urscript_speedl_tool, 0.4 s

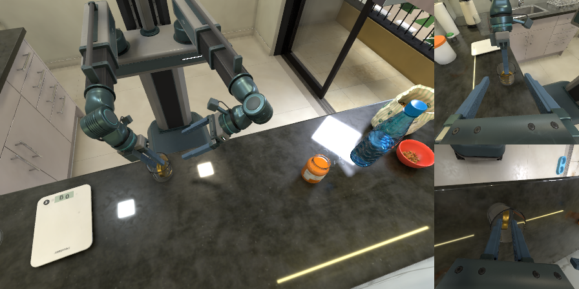R -210 622 347, 36 93 3, 93 -37 10, 20. L -100 526 362, -84 53 -9, -10 0 99, 80. Camera 704, -1 83 56, 100 1 0

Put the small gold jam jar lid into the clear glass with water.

speedl(in_tool([-0.002, 0.010, -0.014, -0.15, 0.01, 0.00]), a=5) # right
rq_move(192) # right
speedl(in_tool([0.000, 0.000, 0.000, 0.00, 0.00, 0.00]), a=5) # left
rq_move(0) # left
